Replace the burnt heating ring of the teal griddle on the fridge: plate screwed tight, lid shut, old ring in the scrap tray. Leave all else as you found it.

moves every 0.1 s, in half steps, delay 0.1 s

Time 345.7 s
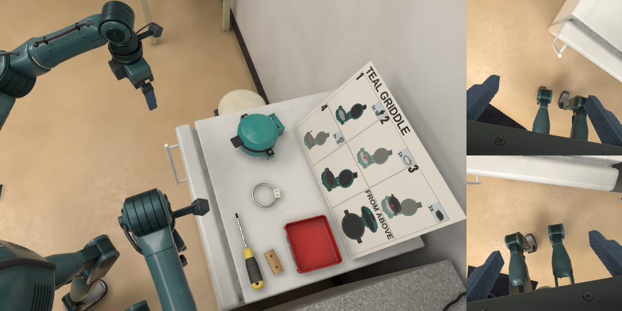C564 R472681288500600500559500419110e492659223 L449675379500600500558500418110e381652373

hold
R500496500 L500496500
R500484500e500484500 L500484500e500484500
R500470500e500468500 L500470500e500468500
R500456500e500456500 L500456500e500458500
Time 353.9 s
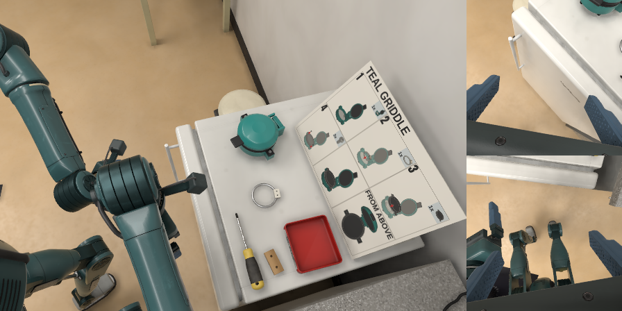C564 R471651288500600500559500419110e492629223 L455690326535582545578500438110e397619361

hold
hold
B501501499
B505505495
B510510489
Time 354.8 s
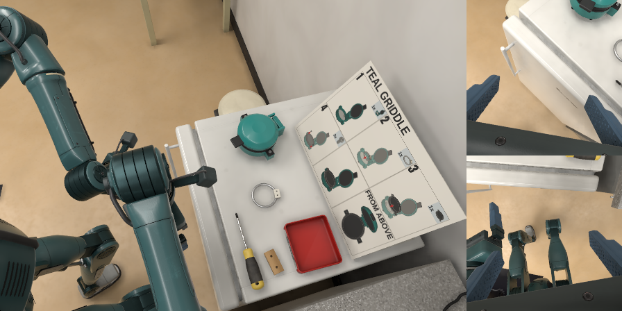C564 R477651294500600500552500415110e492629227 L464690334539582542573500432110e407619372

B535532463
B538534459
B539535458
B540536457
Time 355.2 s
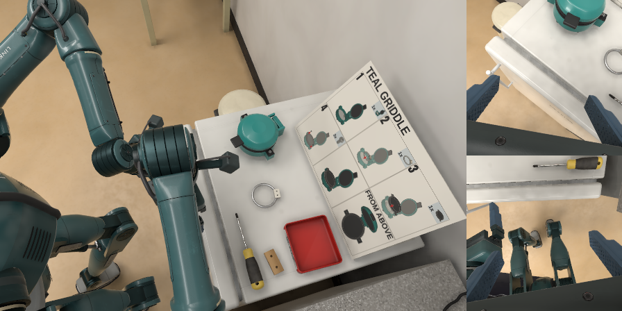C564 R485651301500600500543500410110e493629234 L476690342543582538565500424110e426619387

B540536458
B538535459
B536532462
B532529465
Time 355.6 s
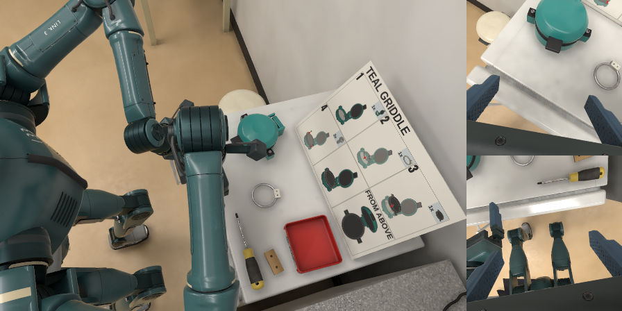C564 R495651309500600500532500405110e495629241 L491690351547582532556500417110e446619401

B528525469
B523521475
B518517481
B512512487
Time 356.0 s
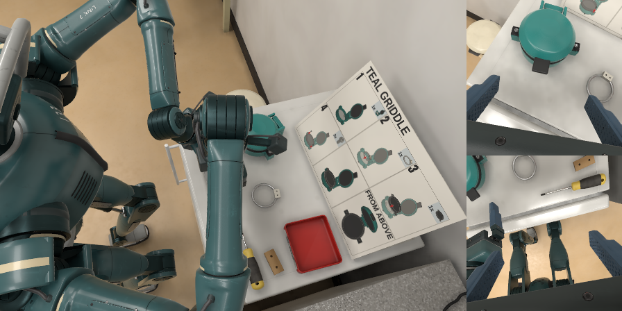C564 R503651313500600500524500403110e497629245 L502690355550582528549500413110e461619409

B506506493
hold
hold
hold
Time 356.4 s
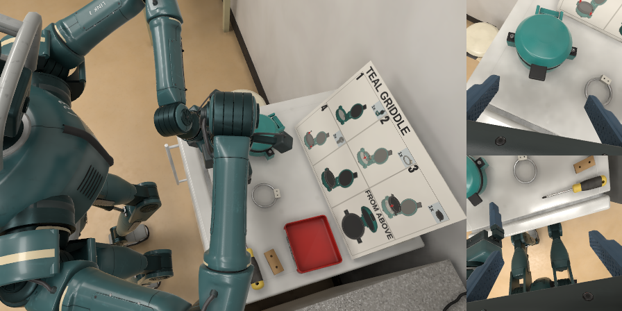C564 R503651313500600500523500403110e497629246 L502690355550582528548500412110e463619410

hold
hold
hold
R506522490500518500460e492494479 L504512505500500500460
R515548476500540500460e482488453 L509524508500500500460
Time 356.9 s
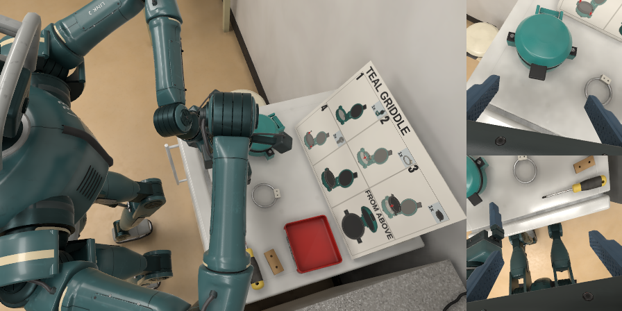C564 R504653313500600500519500402110e496629244 L503690355550582528548500412105e463619410

R523574463500560500460e472484435 L513530510500498500460
R526590455500572500460e473500437 L511528509500498500460
R529598450500580500460e480526441 L506518506
R530602448502584501461e483540445
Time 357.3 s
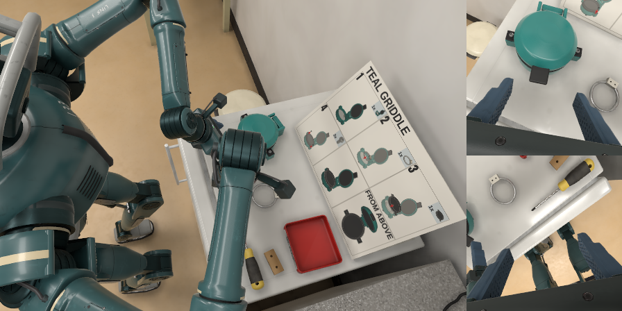C564 R509671304500600500470500405074e492630232 L505696357550582528549500413069e464622410

R530604448500586500500
R530604448500586500500 L500500500
R531600451500582500500
R528596451500578500500
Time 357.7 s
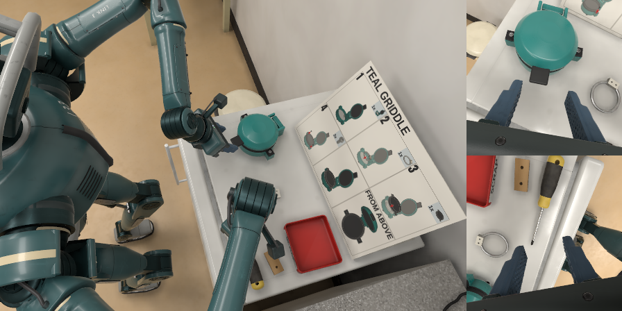C564 R515692293499600500420500439044e488639223 L505696357550582528549500413056e464622410

R524580458498566499500
R517560468498550499500
R511532483501528498500
R503512495501510498500
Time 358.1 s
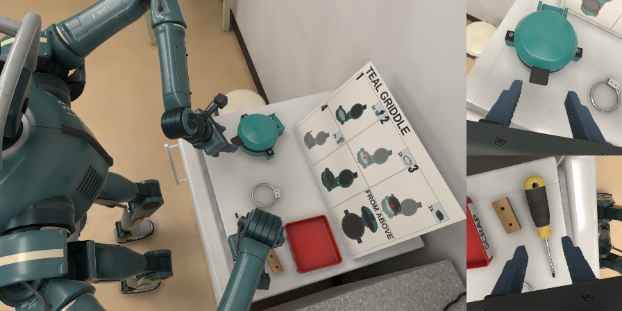C564 R519706286500600500404500473044e486645219 L505696357550582528549500413056e464622410

hold
hold
R500520500 L504514505
R500544500 L509530512
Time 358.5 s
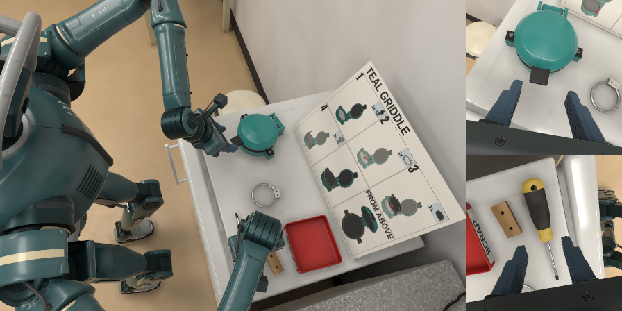C564 R519707286500600500404501473044e486645219 L505697358550582528549500413056e464623410

R501564498499498502500 L515542518
R501568498 L516548519
R498560499 L517548518
R500546500 L518542516
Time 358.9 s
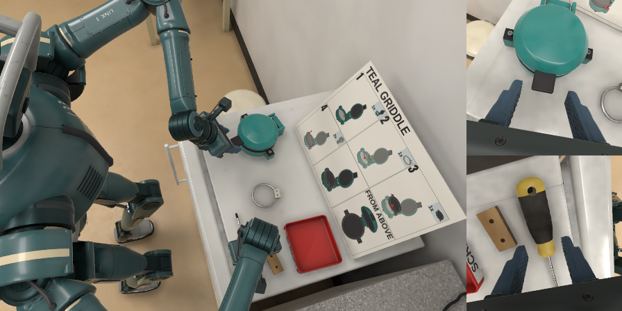C564 R519720286500600500404499472044e487650220 L508706361549582528549500413056e465629412

R500526500 L518530513
L514524508
L509512505
L502504501
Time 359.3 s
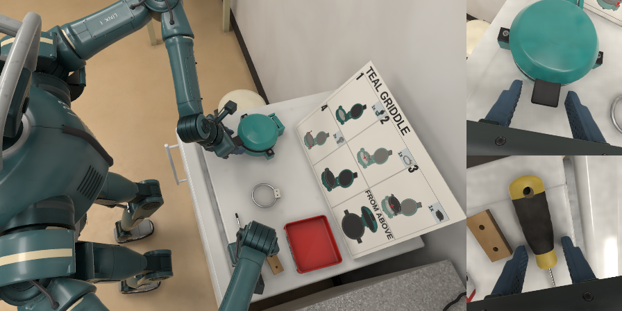C564 R519723286500600500404500472044e487652220 L511711363550582528549500413056e466632413

hold
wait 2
R500500500500500500460 L500500500501500498474
R500500500500500500460
R500500500500500500460 L500500500500500500500
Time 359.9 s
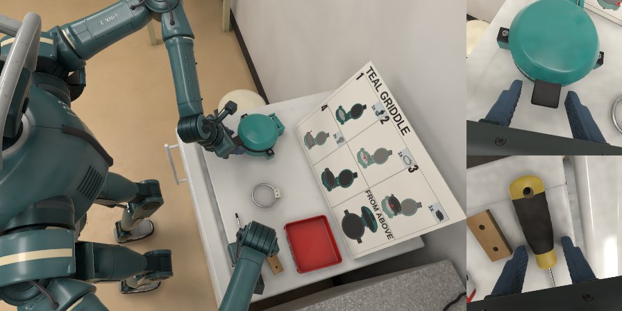C564 R519723286500600500404500472038e487652220 L511711363550582528549500413048e466632412

R500500500500500500466
hold
L499500502500500500497
hold
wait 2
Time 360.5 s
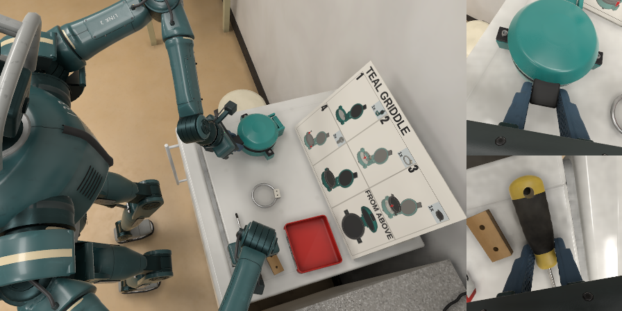C564 R519723286500600500404500472027e487652220 L511711363550582528549500413032e466632413

hold
R500496500
R500474500
R502446501
R501420503501498498500 L502490501499500502500
R502404508500490496500 L502480501498500503500
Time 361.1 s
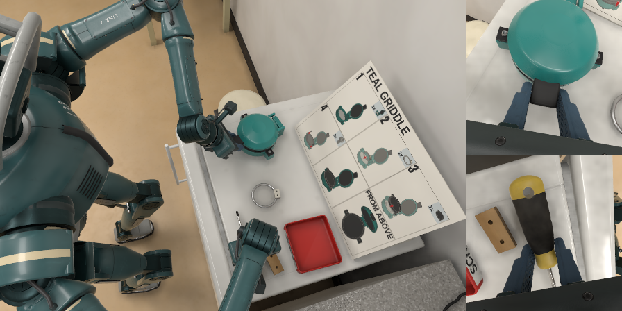C564 R519711286501600500404501471027e486648219 L511710363549583528549500413032e466632413

R505408519501474487500 L503464502498500503500
R509422531501458479500 L507452504495500504500
R512438545500442469500 L512442507496498507507
R514448553497428463500 L520436510495498509500
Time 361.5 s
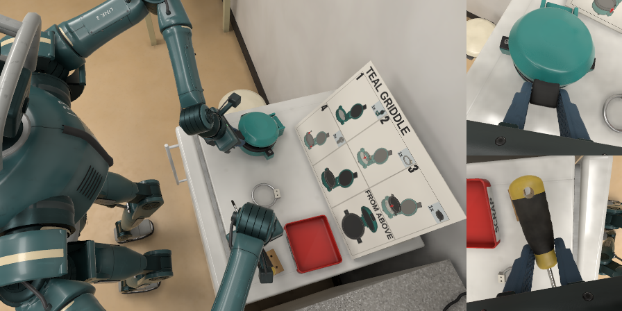C564 R521697292514599503417514446027e487643220 L512702364546585525549500413032e463627416

R515456559491422457500e510474518 L527434514495500509500
R517456560486422454500 L532434520494500510500
R517454560480424452500 L539438524494500510500
R515454559476428452500 L545442526494500510500
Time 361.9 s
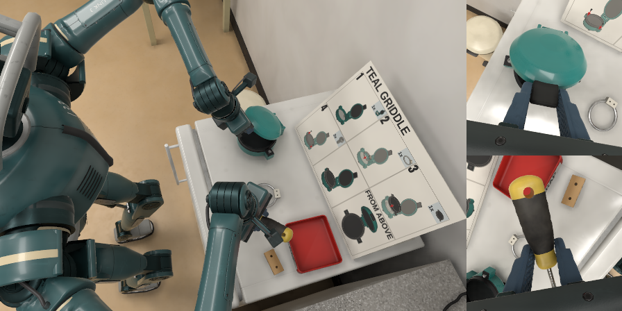C564 R524687304542590510466526410027e489638225 L519689368538590521549500413032e459623419

R515456556471432452500 L549450528495500509500
R513456555467438454500 L554456531495500509500
R511462547470450460500 L557464533495500509500
R508470536477464469500 L560472537494498510500
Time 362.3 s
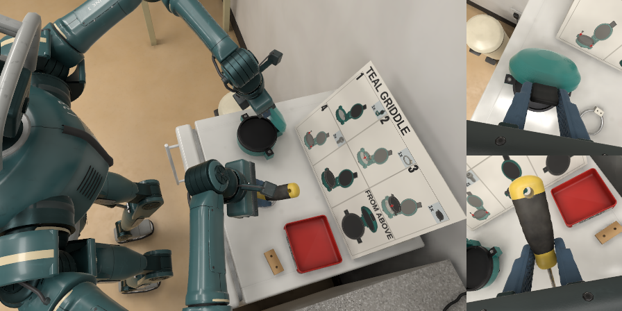C564 R527678316564575515515507401027e492633232 L530679374531594517549500413032e460622418

R505486519487480483500 L562480536494498510500
R501494506 L564488537495500509500
L562496536495500509500
L559502534495500509500
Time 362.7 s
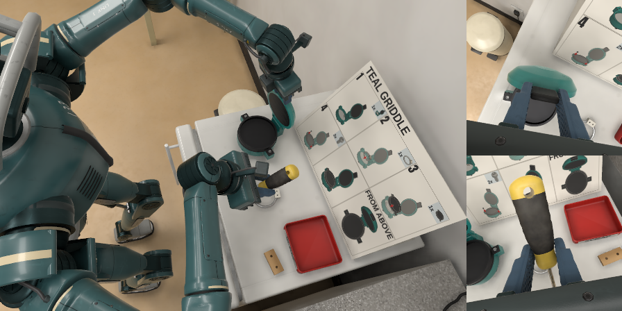C564 R527676318568571517524500403027e493631234 L544676382522597512549500413032e465626411

L549506531496500507500
L539506524498500503500
R500500500 L522502514
hold
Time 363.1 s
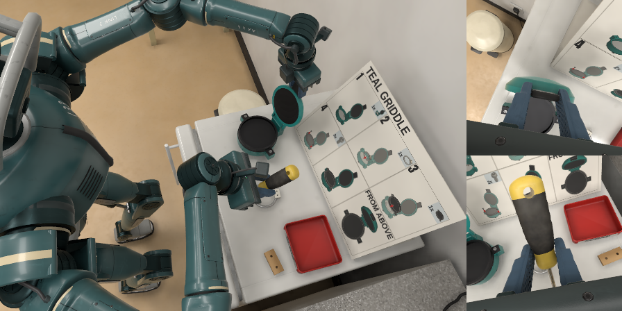C564 R528676318568571517524500403027e493631234 L551678385518598510549500413032e469630404

hold
L501496503
L501498503500500500520
hold
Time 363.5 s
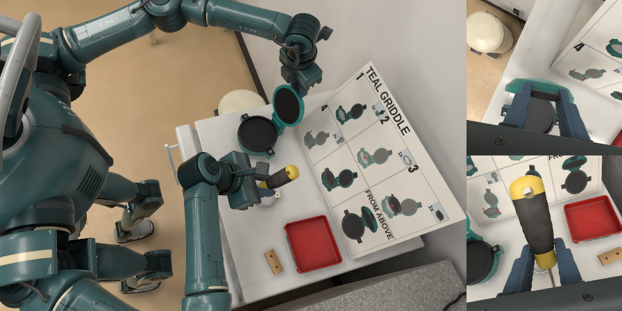C564 R527676318568571517524500403027e493632233 L551677386519598510549500413042e469630404

R500500500498500499500
hold
hold
hold
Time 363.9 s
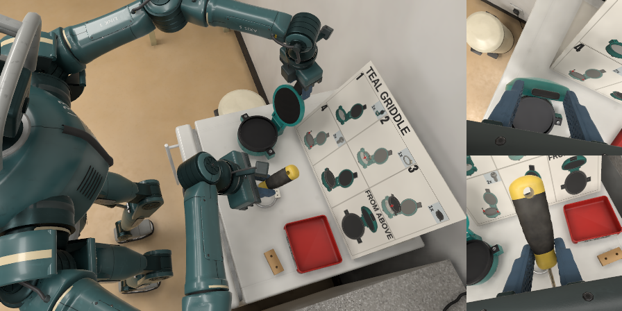C564 R528677318568571517524500403027e493631234 L551677386519598511549500413052e469630404

L497498498
L486484492
L473468483498496499500
L456452468496486500500
R498498503501500498500 L442448457492472505500
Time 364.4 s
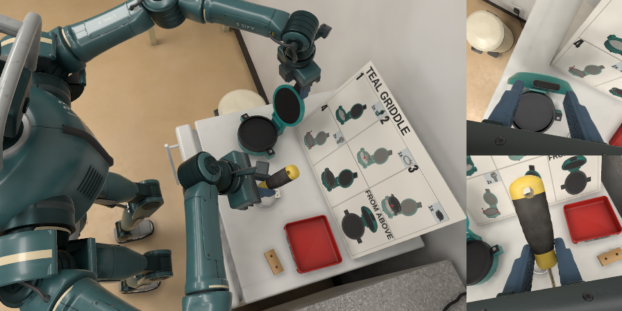C564 R528677318568571517524500403027e493631234 L547673383519598510551499414052e467626407

R489496517504500490500e506492518 L433446445489456507500e481456505
R481496535504500482500 L427450439485440509500e481456500
R476494558506502471500 L425452435484430511500
R473494575509502463500 L424456432485424512500
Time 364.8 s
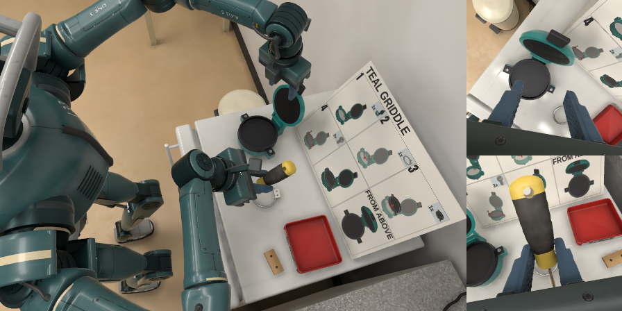C564 R525676323575564518524500403027e496630242 L533662372511599507578496437052e463617408

R463492583510500457500 L425456430487422513500
R451490583511500455500e516492634 L424456429489422514500
R444490571510500457500e498470640 L428460434491426515500
R444488557509500459500e482460635 L435470441493432515500
